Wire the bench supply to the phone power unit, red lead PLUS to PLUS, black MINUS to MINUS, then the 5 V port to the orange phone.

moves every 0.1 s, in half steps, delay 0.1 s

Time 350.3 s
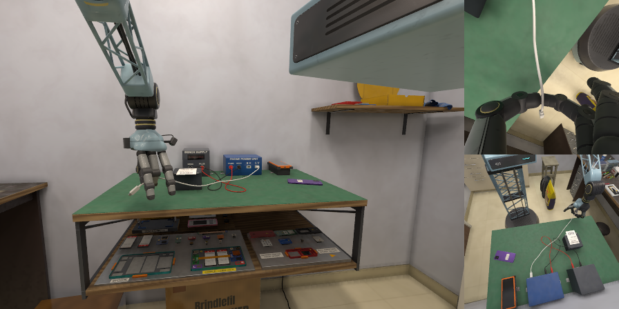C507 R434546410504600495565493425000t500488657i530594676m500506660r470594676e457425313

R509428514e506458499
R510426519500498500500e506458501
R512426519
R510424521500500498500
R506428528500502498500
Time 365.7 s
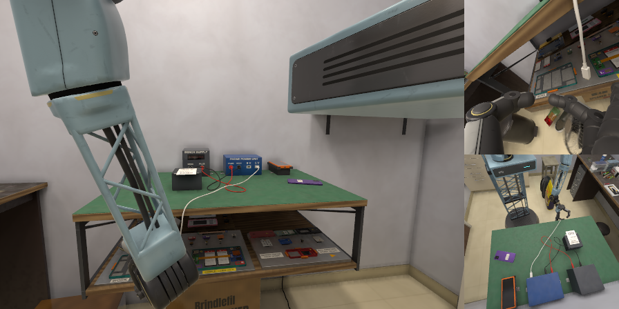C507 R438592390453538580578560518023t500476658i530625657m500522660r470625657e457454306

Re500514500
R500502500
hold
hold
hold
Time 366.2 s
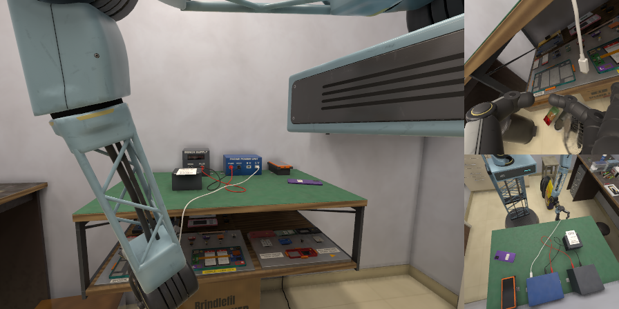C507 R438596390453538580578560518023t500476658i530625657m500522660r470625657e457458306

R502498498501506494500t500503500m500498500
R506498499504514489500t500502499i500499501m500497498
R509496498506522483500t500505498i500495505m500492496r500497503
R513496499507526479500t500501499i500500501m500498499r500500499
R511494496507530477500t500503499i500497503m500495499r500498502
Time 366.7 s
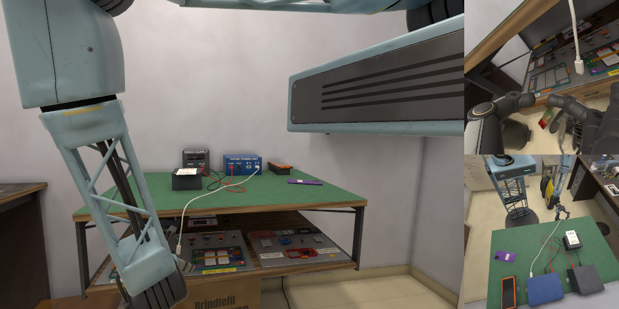C507 R439596390466539586585552510015t500479657i530623659m500517658r470624658e457455305

R511496496507532477500t500499501i500502498m500503502r500502498
R511496496507532477500
R513496499507530477500t500499501
R512496503507530477500i500503497r500502498
R513496505507530477500
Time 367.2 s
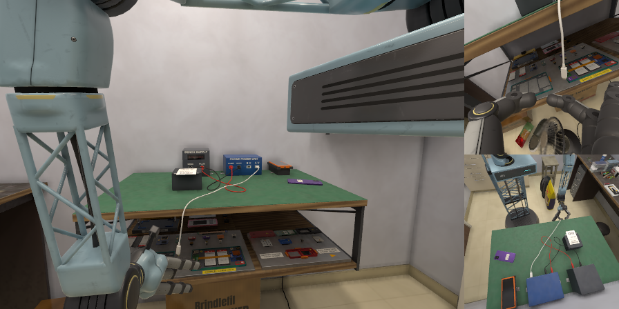C507 R443594389495537593593535491017t500479658i530622659m500519660r470622659e457454310

R514496509507530477500r500504496
R516494514507530477500i500504496
R516494520507532477500
R517496524507532477500
R518494528507530477500
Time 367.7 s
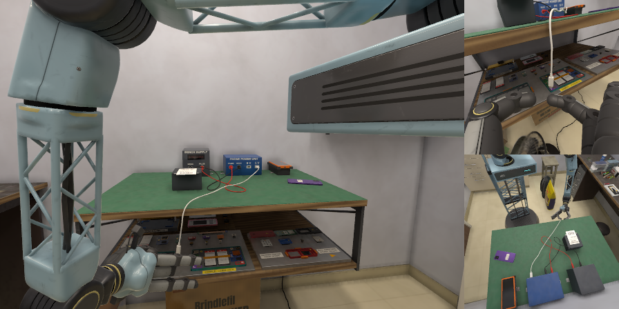C507 R447593392527529592593516467018t500478658i530622659m500519660r470622659e456460321

R519496527507528479500
R515496524508522483500
R513498517505516487500
R508496510504510493500
R505496507503506497500
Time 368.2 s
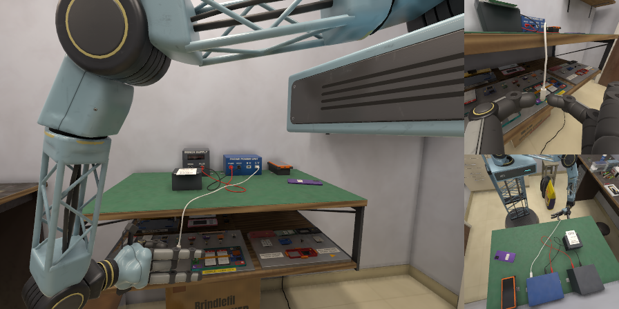C507 R452592398552517583585502447018t500478658i530622659m500519660r470622659e457472332

hold
hold
R500500500500500500500
hold
hold
R503500505502502500500
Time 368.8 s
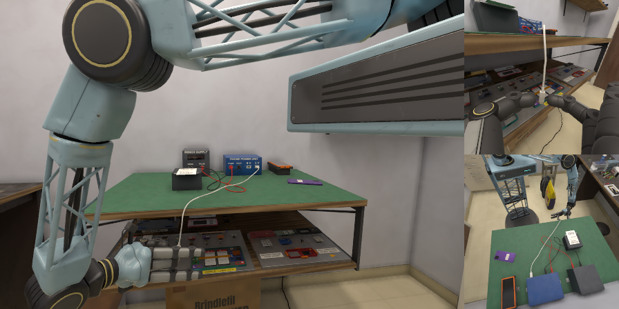C507 R452591398554516583583502445018t500478658i530622659m500519660r470622659e457472333

R507498508502506500500
R510498512502510498500
R513496515504512499500
R515496517504512499500
R513496517504512499500
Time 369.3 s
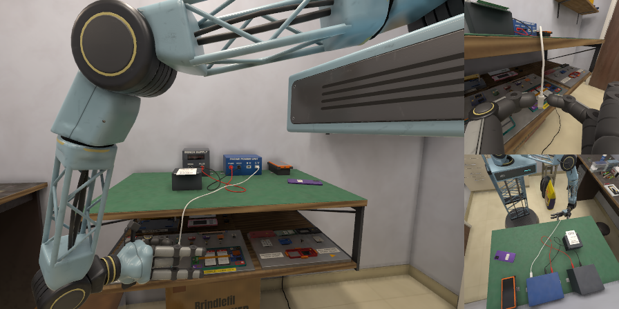C507 R455591401560514579579503439018t500478658i530622659m500519660r470622659e458474336

R511498515504510499500
R508498510504508501500
R505498505502504500500
R503498503
hold
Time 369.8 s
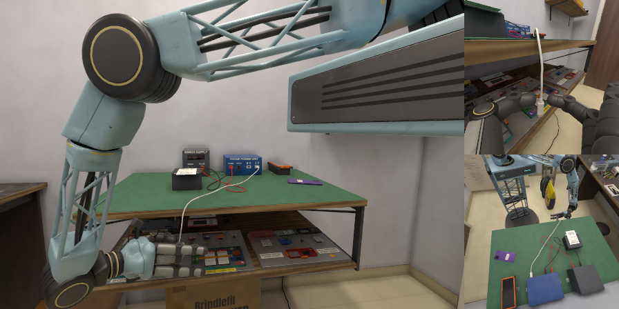C507 R457590404565512575575504434018t500478658i530622659m500519660r470622659e459477339

hold
R502498502t500502500i500503498m500499500r500503497
Rt500505500m500496500
R502498502
R502498500500502500500t500504500m500495500r500503497
Rt500504500m500495500
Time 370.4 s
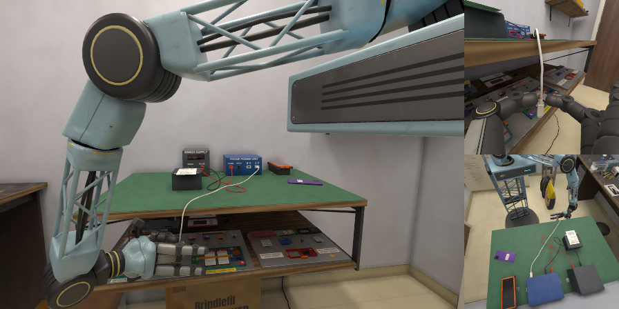C507 R457590404566511575575504434010t500483658i530624657m500516660r470621660e459476340

R502500502
Rt500504500m500495500
Rt500504500m500495501
Rt500504500
Rt500504500m500495500
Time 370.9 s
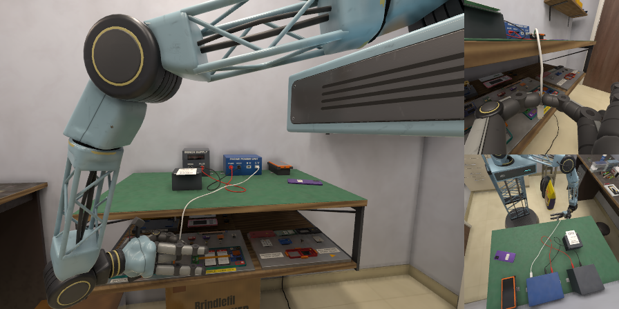C507 R457590404566511574574504433000t500487658i530625657m500510661r470621661e459476340

Rt500505499m500494499
Rt500502498i500499501m500496497
Rt500504497i500494505m500493495r500500499
Ri500493506m500493496r500497503
Ri500492506r500495504
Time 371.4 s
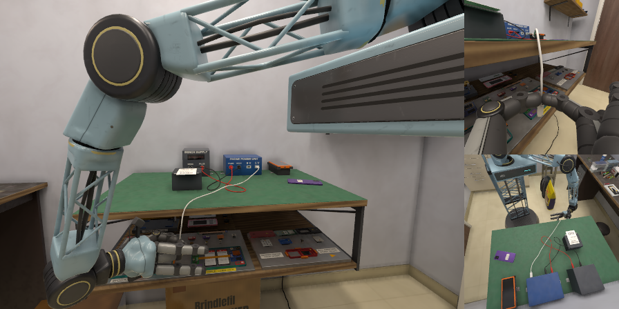C507 R457590404566511574574504433000t500488658i530622659m500509661r470619662e459476340

Ri500492506r500496503
Ri500492506m500493496r500496503
Ri500492505r500495503
Ri500492505
Ri500496503r500499501
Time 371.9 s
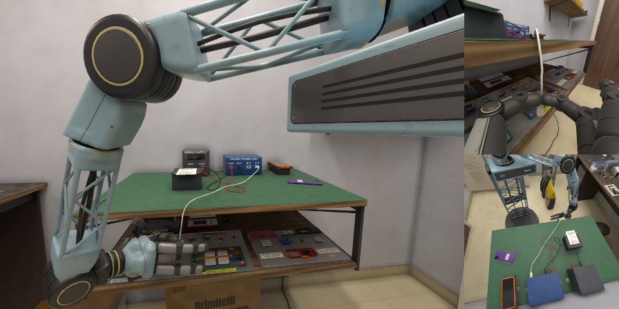C507 R457590404566511574574504433000t500488658i530610668m500509661r470611668e459476340

Ri500501500r500499500
Ri500504498r500500499
R500498498i500504497r500503497
R499498496498500502500i500504497r500503498
R497496493495498503500r500503498
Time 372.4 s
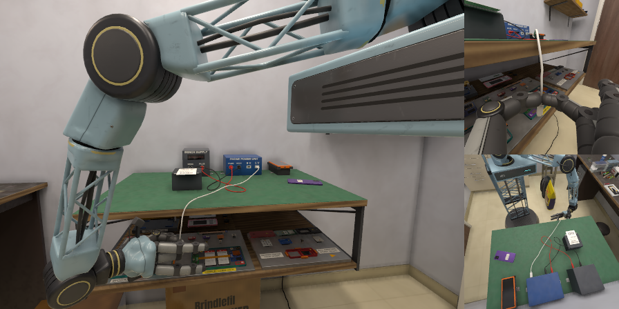C507 R457590404566512574574504433000t500488658i530611667m500509661r470613666e459476340

R498494491493498503500i500503498
R496494489491500504500
R494494489489500504500r500501499
R494494489489500504500
R496496491491500504500
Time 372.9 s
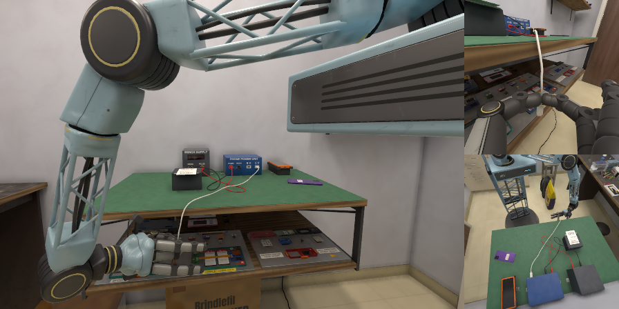C507 R456588401564520574575501434000t500488658i530614666m500509661r470614665e458469340

R497498493493500503500i500501499r500501500
R499498496496500501500
R498498498498500502500
hold
hold
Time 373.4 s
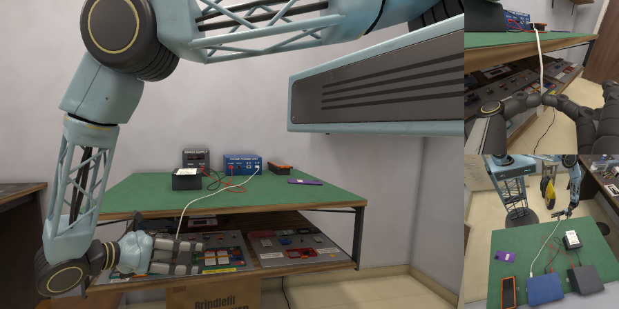C507 R456588400564524573575500434000t500488658i530615665m500509661r470615665e458466341

Rr500500499
Ri500501500
Rr500501499
R500498498498500502500
R499496496495500503500i500502498
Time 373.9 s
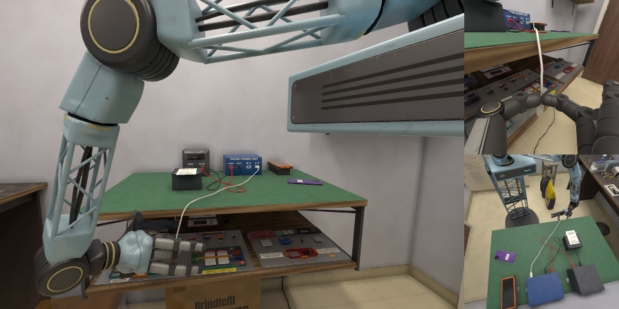C507 R456588400564524573575500434000t500488658i530616664m500509661r470615664e458466341

R499494496495500503500i500503497
R499494496495500505500
R497494495494500507500i500499501
R497492493492502507500
R499494494493502505500
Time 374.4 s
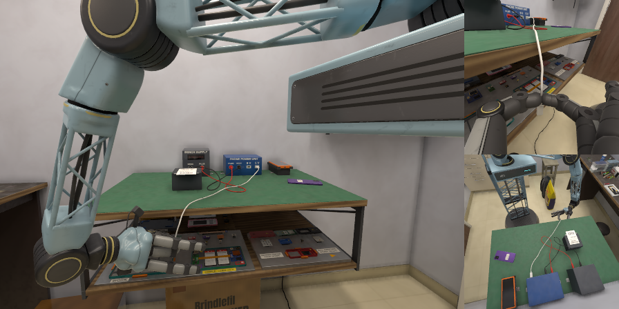C507 R455587399563531571575500434000t500488658i530618663m500509661r470616664e458459342

R497494495493500505500i500499500
R499494494493500505500i500501499
R499494494494500507500i500501499
R499494496495500505500i500499500
R498496498i500499501
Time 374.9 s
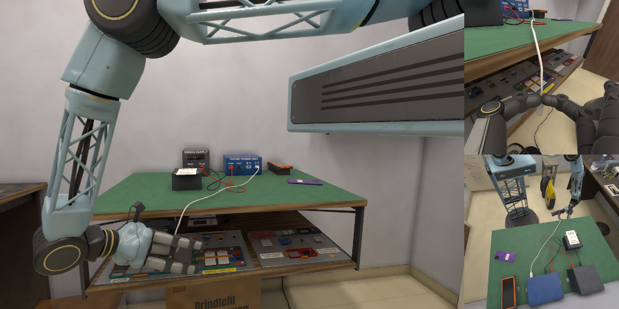C507 R454586397561537570575500434000t500488658i530617663m500509661r470616664e458453344

R498498500498500502500
hold
R500498498
hold
hold
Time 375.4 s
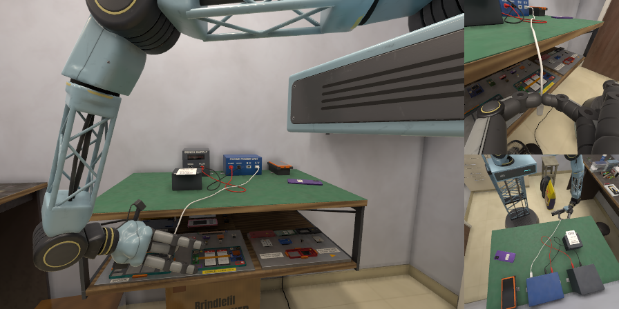C507 R454585397561539569575500434000t500488658i530616664m500509661r470616664e458452344

hold
R500498500498500502500r500501499
R498496498495500505500i500501499
R499492496492500507500r500502499
R499490494490500508500
R499490494490500508500
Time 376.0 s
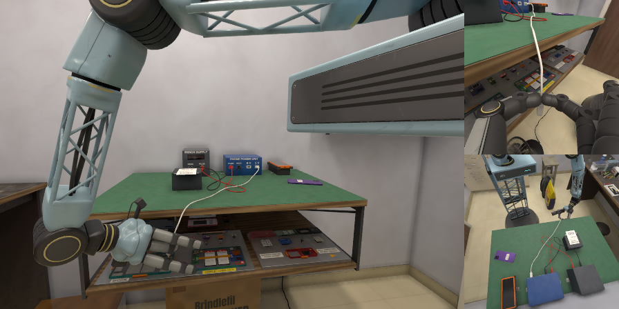C507 R454585396560543568575500434000t500488658i530617663m500509661r470618663e458447346

R497490495490500508500
R497490495490502508500
R497490495490502508500r500500499
R499492496492500507500
R501494496495500505500
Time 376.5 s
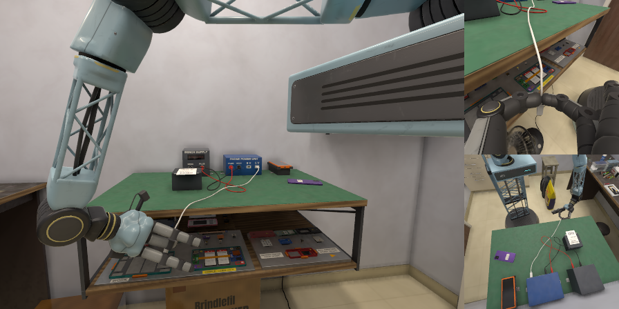C507 R453583395557552564575500434000t500488658i530617663m500509661r470618663e460440349

R500496498r500501500
R500498500498500502500
hold
Rr500500499
Rr500502498
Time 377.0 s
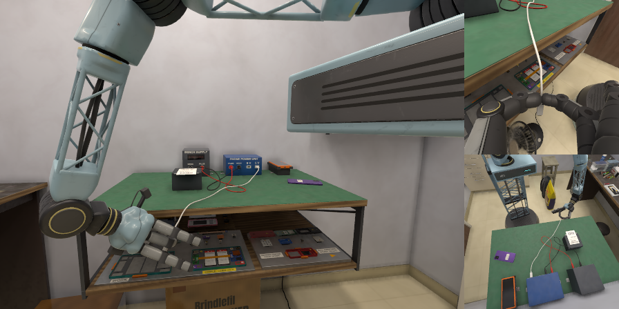C507 R453582394555556562575500434000t500488658i530617663m500509661r470619662e461437350

Rr500502498
Ri500507494r500507494
Ri500509492r500507494
hold
hold
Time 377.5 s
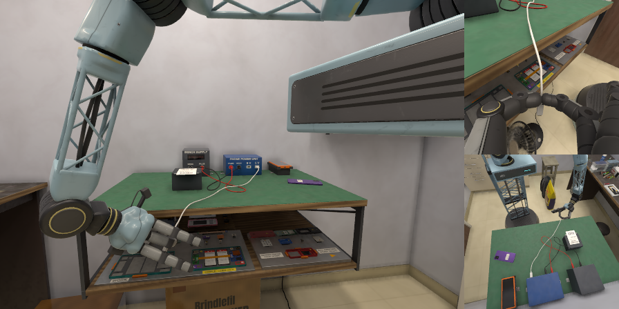C507 R453582394555556562575500434000t500488658i530622659m500509661r470624658e461437350

hold
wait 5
Rt500503498i500497503r500497503
Ri500496504r500495504
Ri500495505r500495505
Ri500493506r500496503
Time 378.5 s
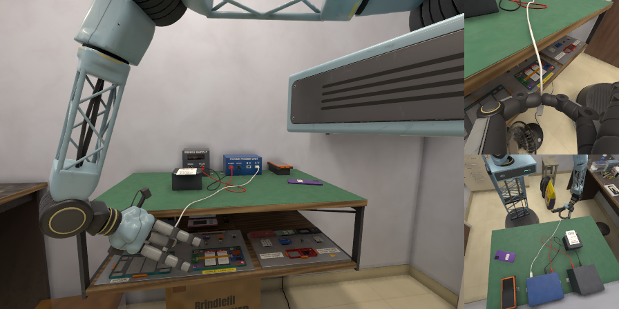C507 R453582394555556562575500434000t500488658i530624658m500509661r470623658e461437350

Ri500495504r500495504
Ri500498501
Ri500498501r500496503
Ri500498501
hold
hold
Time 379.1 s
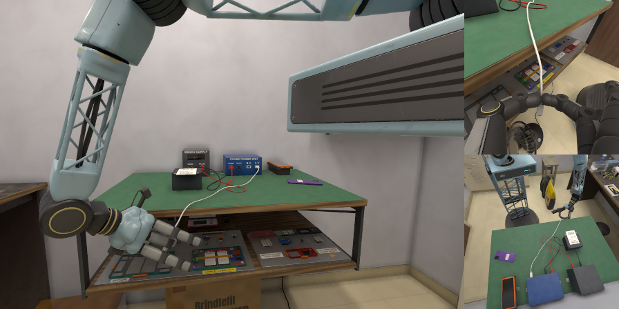C507 R453582394555556562575500434000t500488658i530616664m500509661r470616663e461437350

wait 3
R501504504505500495500
R504512509512500490500
R507520514520500484500
R508524518525500479500
R510524521527500479500
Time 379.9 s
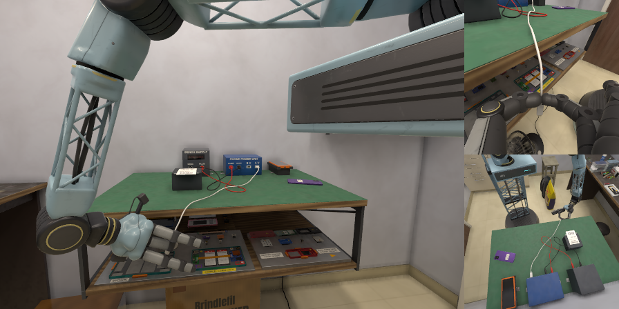C507 R454585397561541568575500434000t500488658i530616664m500509661r470616664e458450346

R510522522524500483500
R510518522521500488500
R510516522516500491500
R506512518511500494500
R506506511509500498500
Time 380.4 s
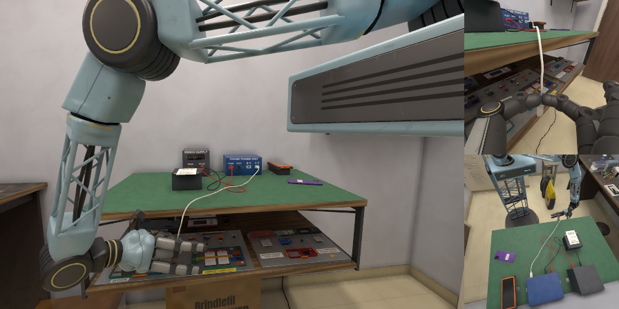C507 R456589403565523573574503433000t500488658i530616664m500509661r470616664e458467342

R503504505
R503502503502500498500
hold
hold
hold
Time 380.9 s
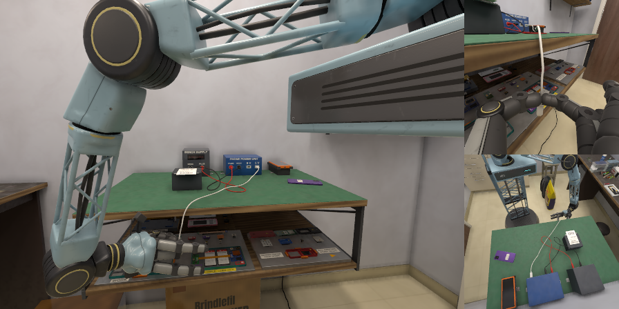C507 R457590403565520573574504433000t500488658i530616664m500509661r470616664e458469342

R500500500t500503498i500501500m500495497r500501500
Rt500499499i500504497m500500498r500504497
Rt500495499i500507495m500506499r500507495
Rt500494499i500507494m500508499r500506495
Rt500494500m500508500r500505496
Rm500504500r500504496
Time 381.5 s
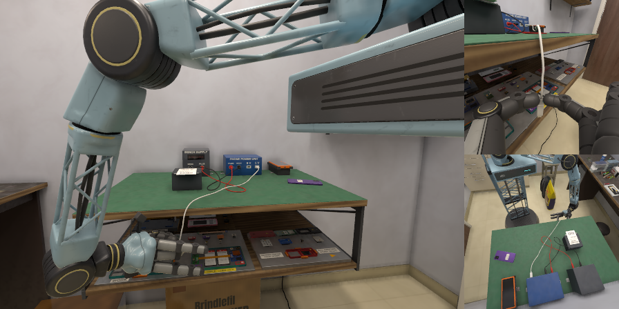C507 R457590403565520573574504433007t500484658i530623658m500514660r470622659e458470342

Rt500498500i500504497
Rr500502498
Ri500504497r500505496
Ri500501499
Rr500503497
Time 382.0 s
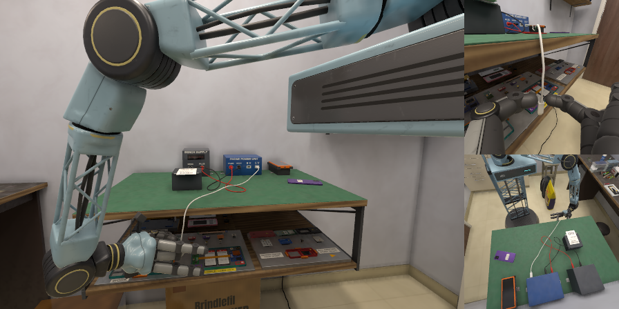C507 R457590403565521573574504433012t500481657i530626656m500517660r470624657e458470342

hold
Ri500502498
hold
hold
R502500502
